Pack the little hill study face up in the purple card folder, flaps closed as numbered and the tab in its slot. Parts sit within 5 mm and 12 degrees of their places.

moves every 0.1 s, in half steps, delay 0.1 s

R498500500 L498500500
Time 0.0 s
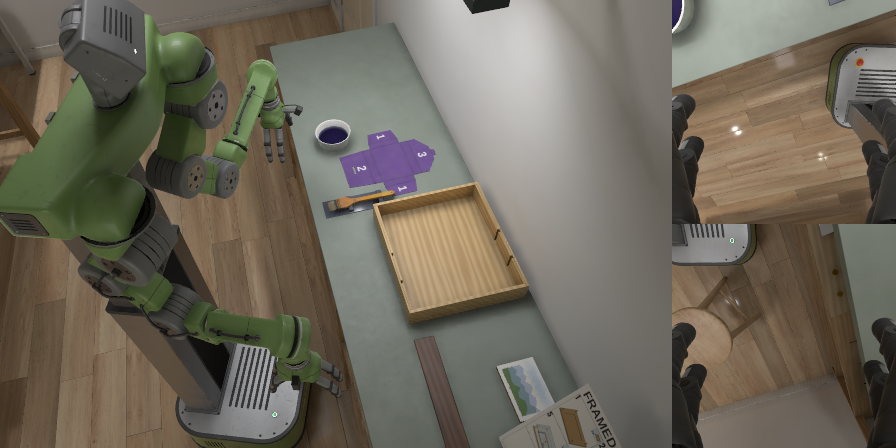C554 R462810362502600502599499489126t518426647i518574647m482574647r482426647e394771389 L438804551505600504488504401126t518574647i518426647m482426647r482574647e405766482

Rt500498499i500503499m500503499r500497499
Rt500490495i500510495m500510495r500490495
Rt500481488i500520489m500520489r500480489
Rt500476482i500524484m500524484r500476484
Ri500519486m500519486r500481486
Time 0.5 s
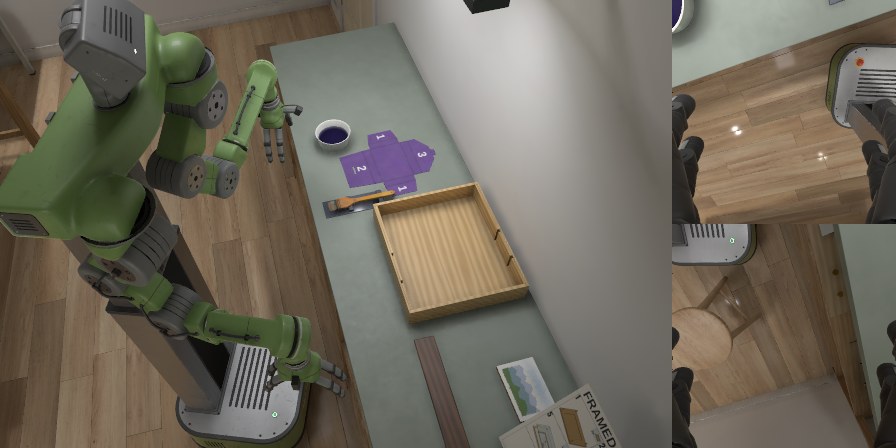C554 R462810362502600502599499489126t518408635i518591637m482591637r482409637e394771389 L438804551505600504488505401126t518574647i518426647m482426647r482574647e405766482

Ri500511491m500511491r500489491
hold
hold
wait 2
Re504514498 Le500498500
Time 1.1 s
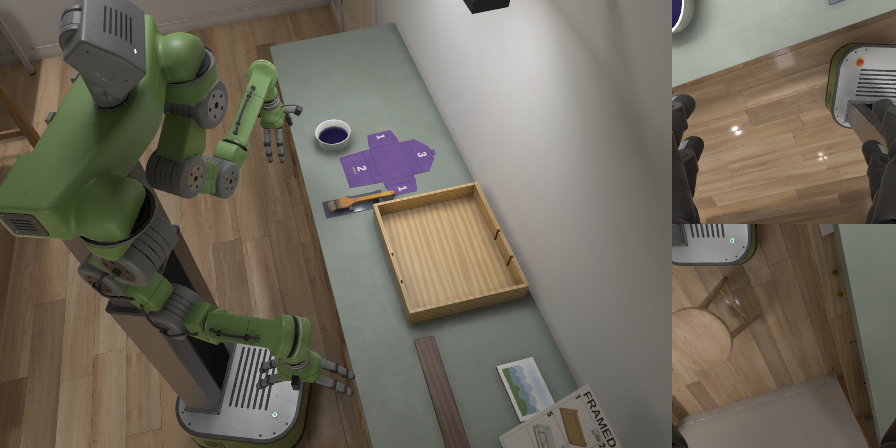C554 R462810362502600502599499489126t518399627i518601629m482601629r482399629e394771389 L438804551505600504488505401126t518574647i518426647m482426647r482574647e405766482

hold
hold
hold
hold
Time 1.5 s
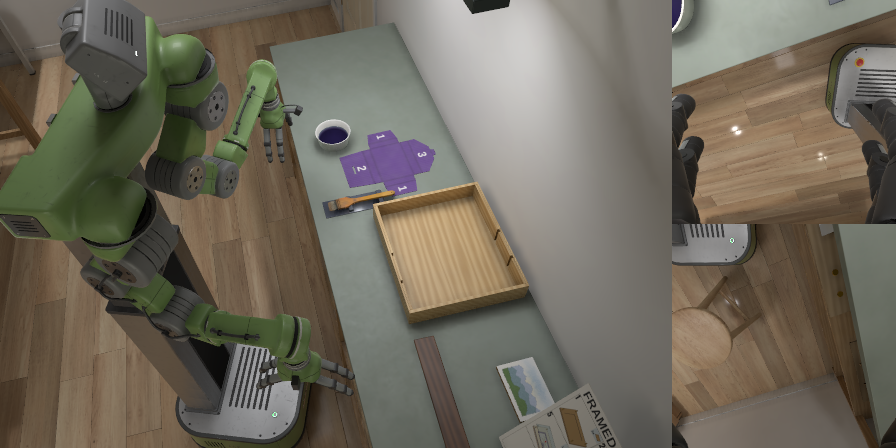C554 R462810362502600502599499489126t518399627i518601629m482601629r482399629e394773389 L438804551505600504488504401126t518574647i518426647m482426647r482574647e405765482

hold
B502501505
B505501511
B506501512
hold
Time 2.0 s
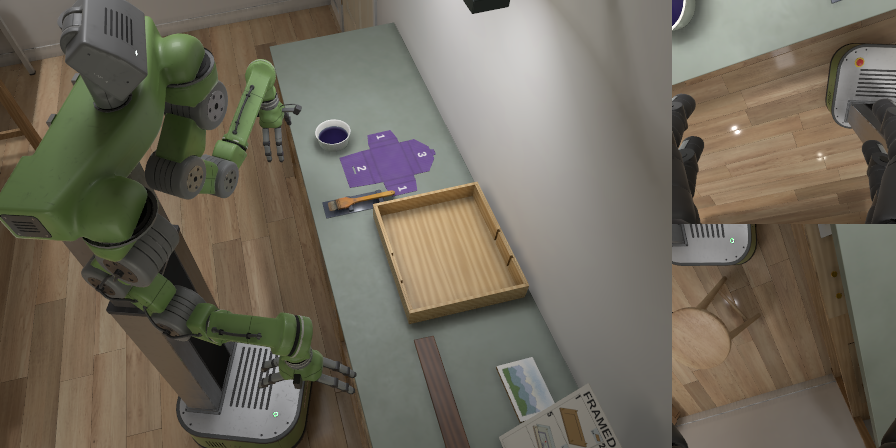C554 R464810363502600502600498491126t518399627i518601629m482601629r482399629e397773390 L436804553505600504490505401126t518574647i518426647m482426647r482574647e406765483

B501501502
B501501502
B502501504
L496498500 B502500506
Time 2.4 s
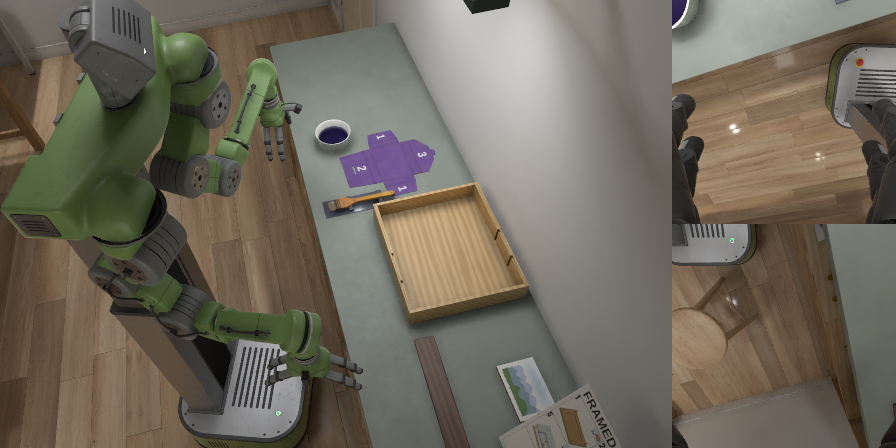C554 R467810364501600502600499492126t518399627i518601629m482601629r482399629e398773390 L437804553505600504491504401126t518574647i518426647m482426647r482574647e406765483

B503501508
B504501509
B505502510
B506501511
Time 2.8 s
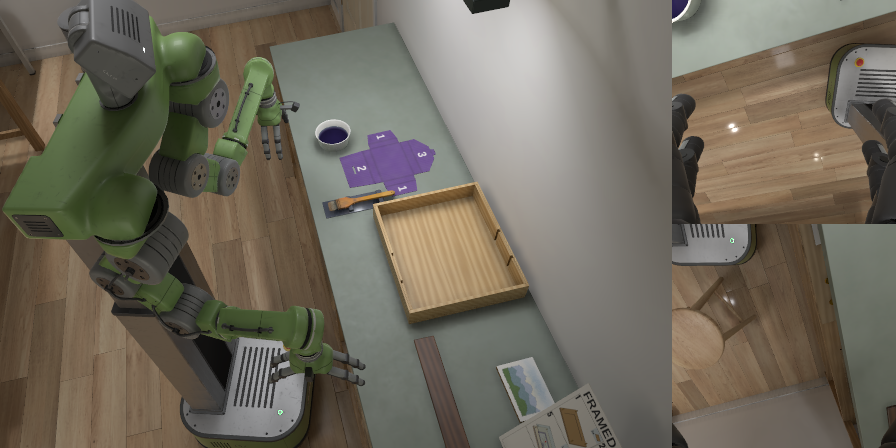C554 R470810367502600502600499494126t518399627i518601629m482601629r482399629e401773391 L435804555505600504493505400126t518574647i518426647m482426647r482574647e407765484

B506502513
B506502514
B507502515
B507502515
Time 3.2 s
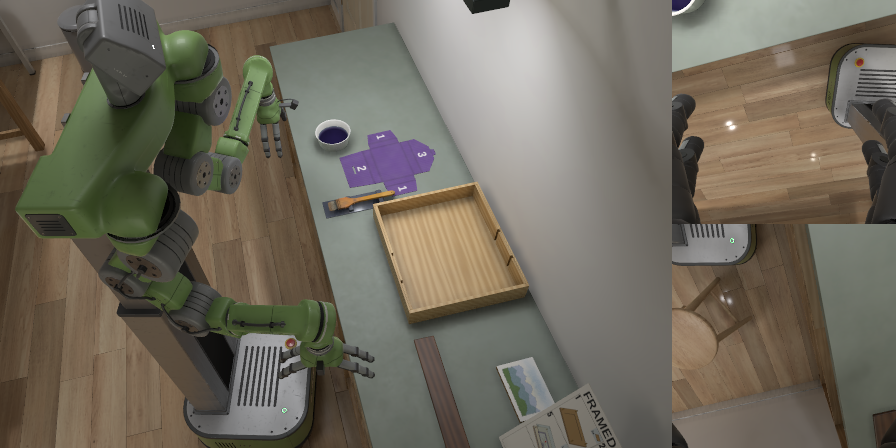C554 R476810371501600502600499499126t518399627i518601629m482601629r482399629e406773392 L433804558505600504497504400126t518574647i518426647m482426647r482574647e408765485

B508502516
B508502517
B508502518
B508503518
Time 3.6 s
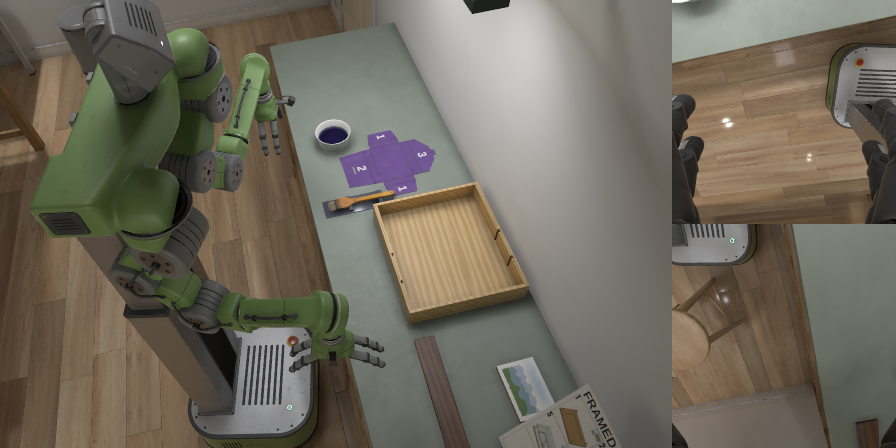C554 R482810376501600502600499503126t518399627i518601629m482601629r482399629e412773394 L431804560504600505502504400126t518574647i518426647m482426647r482574647e409765487

B508503518
B509502518
B508502519
B508503518
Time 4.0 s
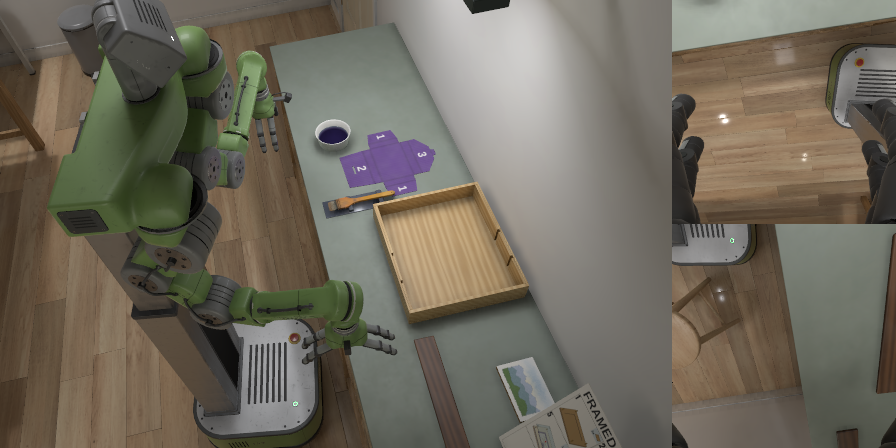C554 R489810383501600502600499509126t518399627i518601629m482601629r482399629e418773396 L428804564504600505508504400126t518574647i518426647m482426647r482574647e410765489

B508503518
B508502517
B508502517
B508502516
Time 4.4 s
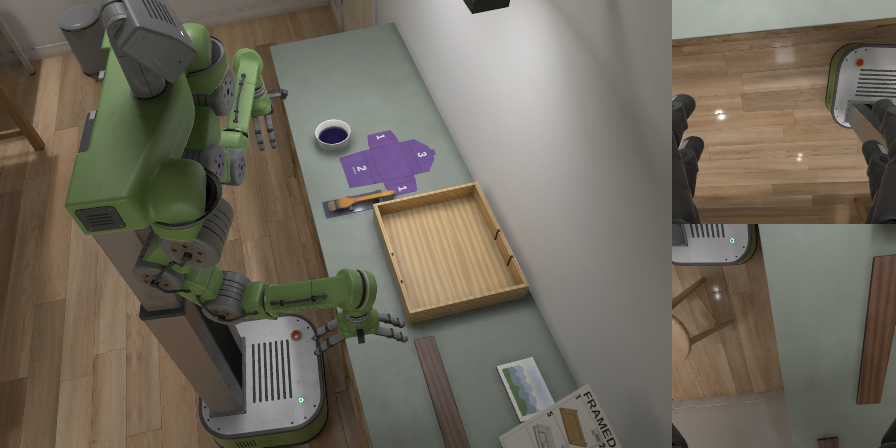C554 R495810388501600502599499514126t518399627i518601629m482601629r482399629e423773399 L425804566504600505512504401126t518574647i518426647m482426647r482574647e411765491

B507502515
B506502514
B506502513
R498498500 B506501512
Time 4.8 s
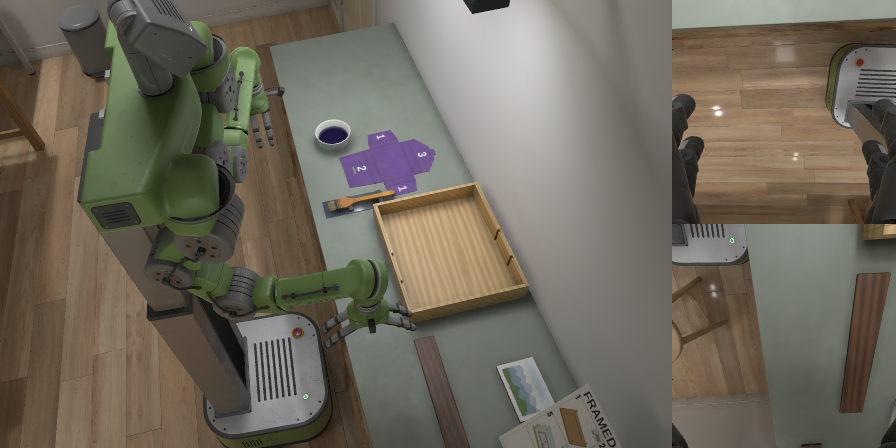C554 R500810394501600502598499518126t518399627i518601629m482601629r482399629e428773401 L423804568504600505517505401126t518574647i518426647m482426647r482574647e412765493

B505501510
B504501509
B503501508
B503501506
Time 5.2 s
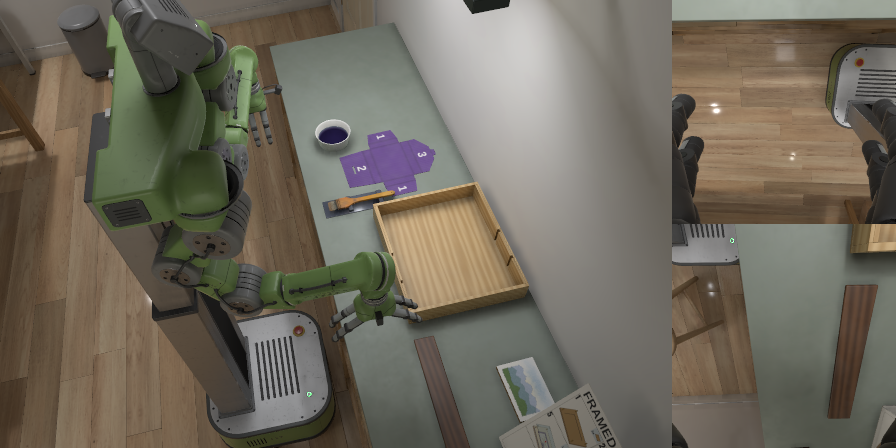C554 R504810398501600502598499521126t518399627i518601629m482601629r482399629e431773402 L421804570503600505520504402126t518574647i518426647m482426647r482574647e412765494

B502501504
B501501503
hold
hold
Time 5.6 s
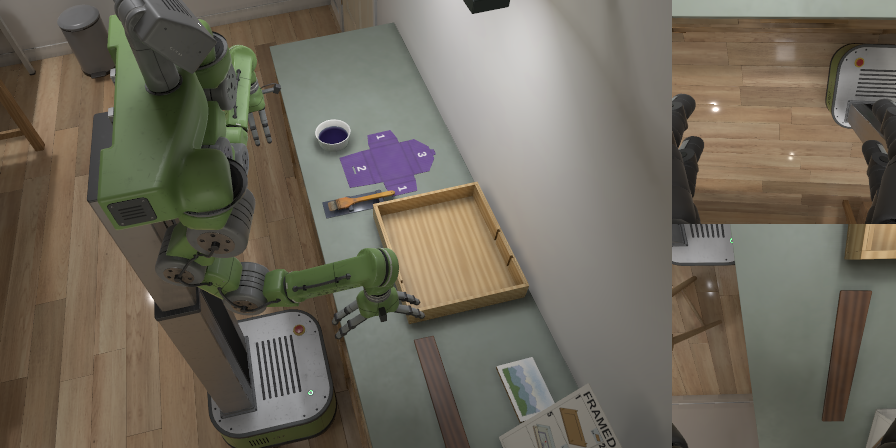C554 R505810399501600502598499522126t518399627i518601629m482601629r482399629e432773403 L420804571503600505521504402126t518574647i518426647m482426647r482574647e412765494

hold
hold
hold
hold
hold
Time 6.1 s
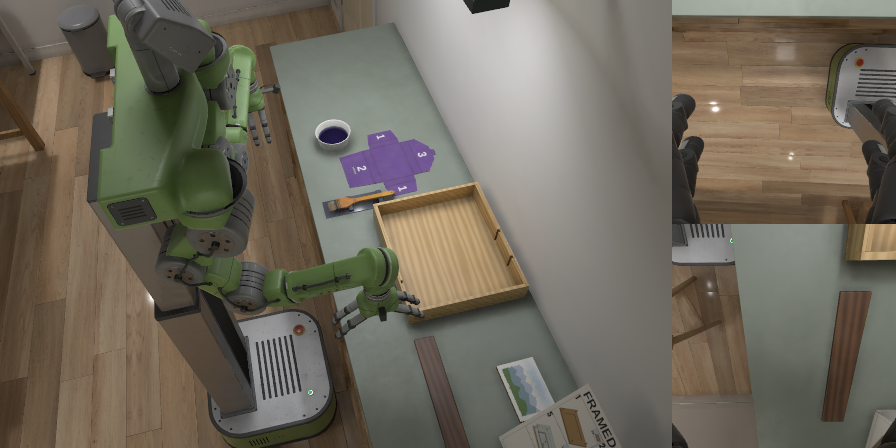C554 R505810399501600502598499522126t518399627i518601629m482601629r482399629e432773403 L420804571503600505521505402126t518574647i518426647m482426647r482574647e412765494

hold
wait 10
R506492500500490498500t500504503i500495503m500495503r500505503 L514492501t500496500i500504500m500504500r500496500
R516484503500478498500t500509508i500489507m500489507r500511507 L532484505500500498500t500490500i500510500m500510500r500490500
R530474504500460496500t500501501i500497502m500497502r500503502 L553472508500500496500t500488500i500512500m500512500r500488500
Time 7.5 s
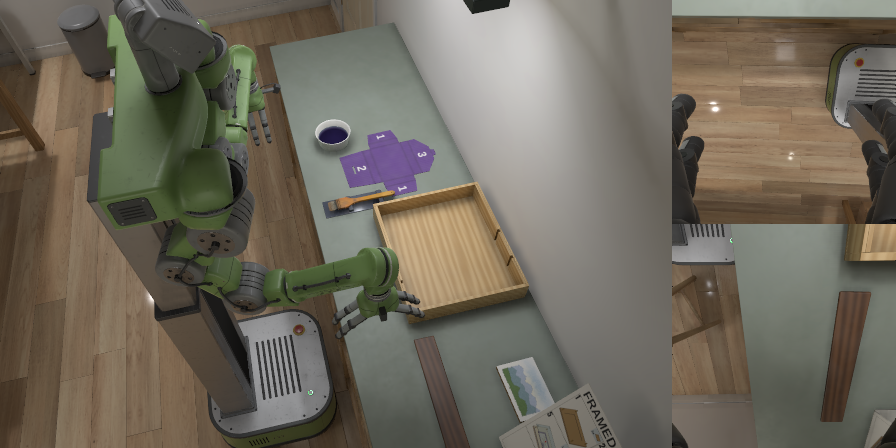C554 R506809399502600502596498527126t518401629i518599631m482599631r482401631e433772403 L422803571503600505521505402126t518571647i518429647m482429647r482571647e412764495

R542464505499444494500t500509505i500486508m500486508r500514508e518490498 L573464512499500494500t500490500i500511500m500511500r500489500e505484533
R552456506499430490500t500505504i500497502m500497502r500503502e520494498 L593454514499502492500t500493500i500511500m500511500r500489500e510488545
R560452507497420490500t500505504i500497502m500497502r500503502 L605450513499502492500t500495500i500511500m500511500r500489500
R564450507495414490500t500502502i500501500m500501500r500499500 L607448511499502490500t500495500i500511500m500511500r500489500e524480550
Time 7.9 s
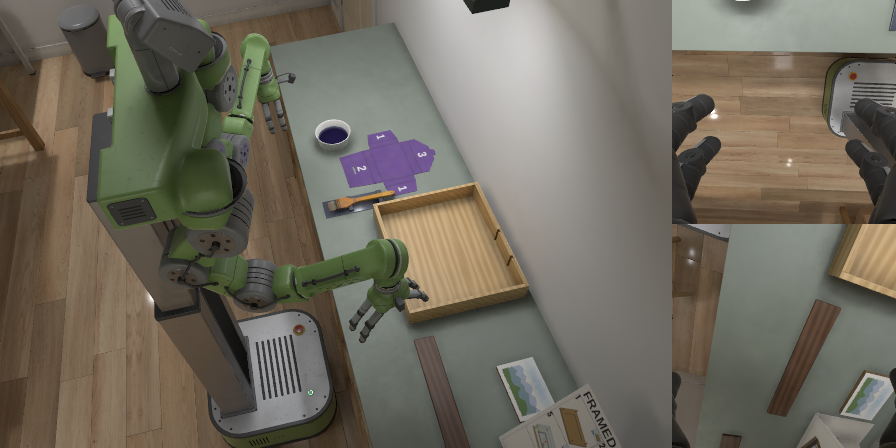C554 R515801401506600503576493565126t518409635i518589637m482589637r482411637e442767403 L439795574508600505520503402099t518558647i518443647m482443647r482557647e414760504

R562450505495414490500t500505503i500489506m500489506r500511506 L606450507499502490500t500494500i500511500m500511500r500489500
R558452503495414488500t500501501i500499500m500499500r500501500e526480498 L600450504499502490500t500493500i500511500m500511500r500489500e532482545
R558454501493414487500i500501499m500501499r500499499e522492498 L598452500499500490500t500492500i500511500m500511500r500489500e537484543
R558456501491416487500 L593454498499500490500t500491500i500512500m500512500r500488500
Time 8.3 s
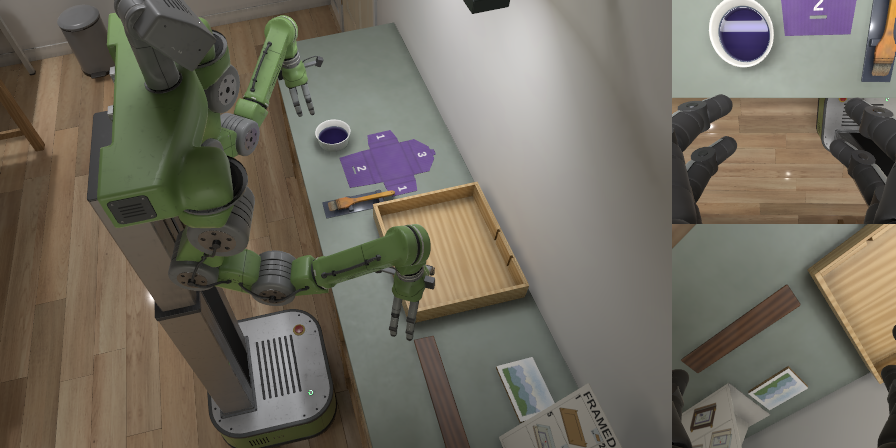C554 R529791402512599505522493597126t518412637i518585639m482585639r482415639e452761402 L462785576513599504519501402078t518551647i518457647m482457647r482543647e421756514

R560456501489416489500 L591456494499502490500t500491500i500512500m500512500r500488500
R558460497487416487500 L587458491499502490500t500491500i500512500m500512500r500488500e540488531
R557462495487416485500 L583460489499500490500t500491500i500505500m500505500r500495500
R555464495485416485500 L582462485499500490500t500488500i500506500m500506500r500494500
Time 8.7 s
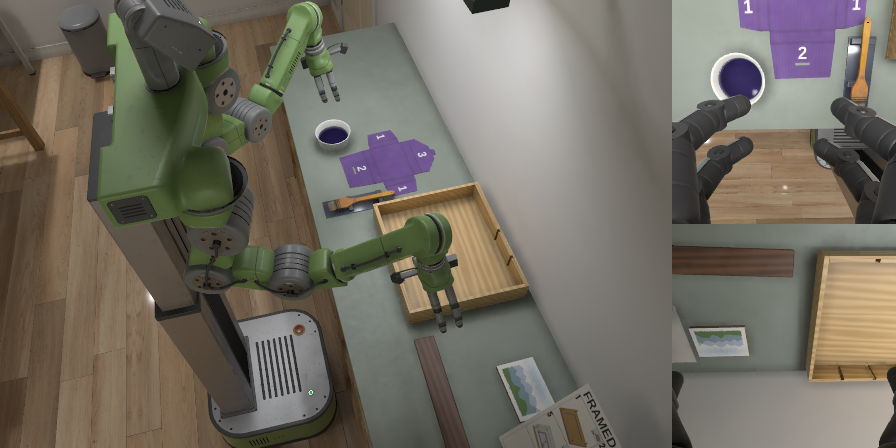C554 R542783403517598506461501592126t518411637i518589637m482589637r482411637e463754402 L481776575519598503518499402053t518540647i518470647m482470647r482530647e429752521

R555464495483416485500 L578464480499502490500t500488500
R555468493483416485500 L574466478501502490500t500497499i500507498m500507498r500493498
R553470490481416484500 L570468476501502490500t500490496i500519494m500519494r500481494
R553472490481416484500 L569472472499500490500t500497499i500502499m500502499r500498499
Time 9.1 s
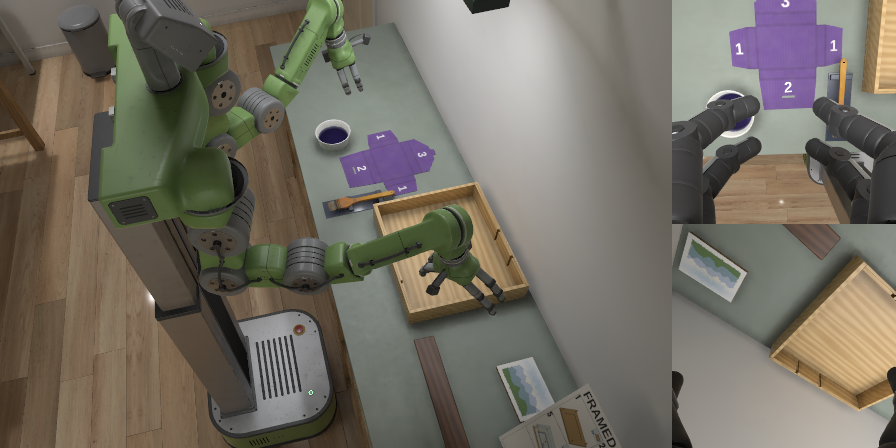C554 R556775402524597507412519545126t518411637i518589637m482589637r482411637e471747401 L500768571526597502517497402032t518528646i518480645m482480645r482520645e437748523

R553474488479418484500 L565474469499500490500t500490499i500509498m500509498r500491498e536498507
R553476486477418484500 L561474467499502490500t500501502i500490503m500490503r500510503
R551478486477420484500 L559476463499502490500
R551478484475420482500 L555478460499502490500
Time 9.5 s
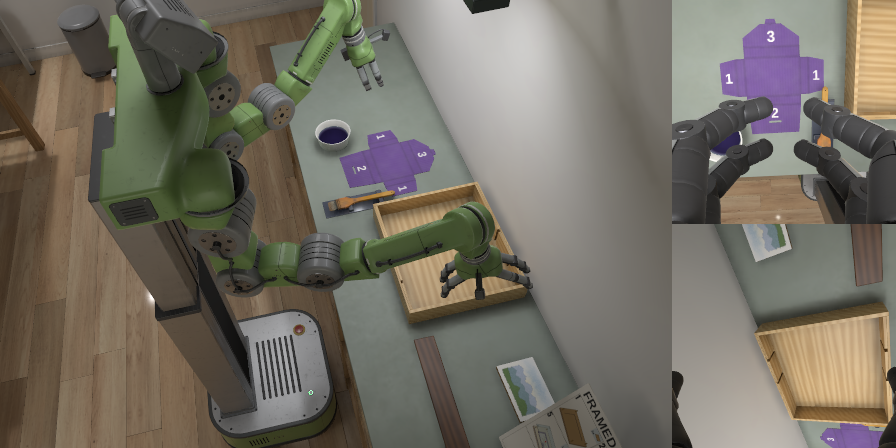C554 R566771400529595508405529492126t518411637i518589637m482589637r482411637e479742399 L513764565531595501517496401026t518522646i518481645m482481645r482519645e443746524

R550482482473418482500 L552480456499500490500
R550484482473418482500 L548482454499500490500r500501500
R550484482471420482500 L546484452499502490500
R550488480469422481500 L543486447499502490500
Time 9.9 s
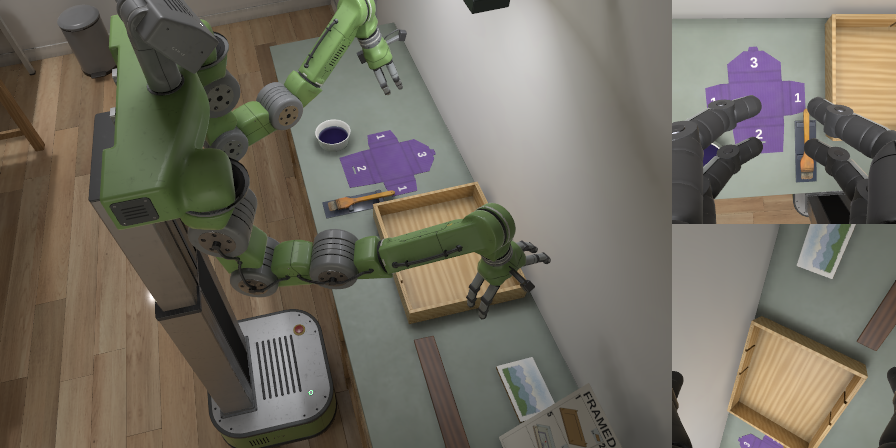C554 R578767397535593510431533435126t518411637i518589637m482589637r482411637e485737397 L525760556537593500516494401034t518525647i518475646m482475646r482525646e448746522

R550490478469422483500 L539488445499502490500
R548492476467422483500e529474486 L537490441499502490500
R546492476467424481500e525476488 L533492441499500492500
R540496477469432481500 L527496444499500492500
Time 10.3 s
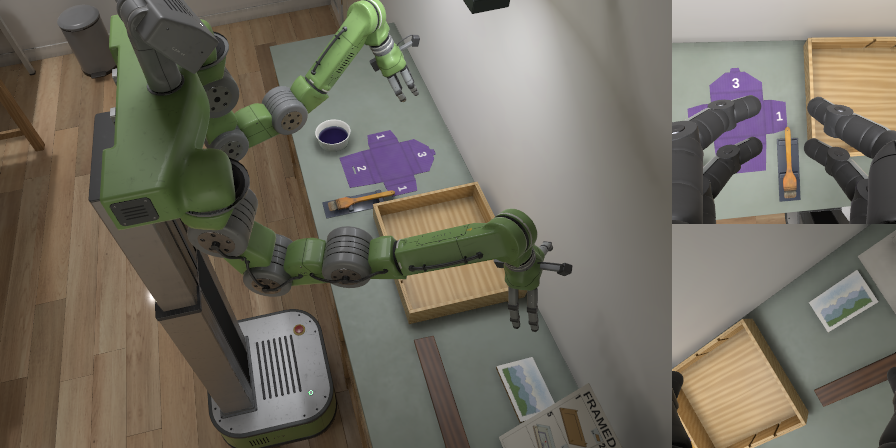C554 R589765393540591511483519403126t518411637i518589637m482589637r482411637e491731395 L534758544544590499514493401034t518525647i518475647m482475647r482525646e451747517

R534498481473442486500 L520496451
R523498486479458488500e521504492 L511498463498502496500e507500491
R515498491487472493500 L506498476498502496500
R504500496494486496500 L501500488
